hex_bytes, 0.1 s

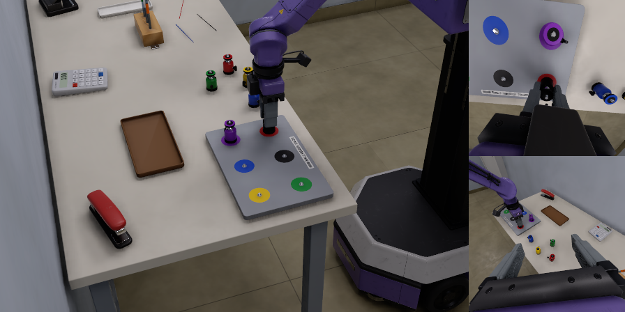R 7 637 1536, -37 55 -74, -93 -19 32, 94. L 38 891 1202, -1 100 0, -22 0 98, 27. Camera 946, -3 64 77, 100 5 0

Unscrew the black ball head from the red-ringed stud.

8008008008008008000008008008008037FF56BFFF
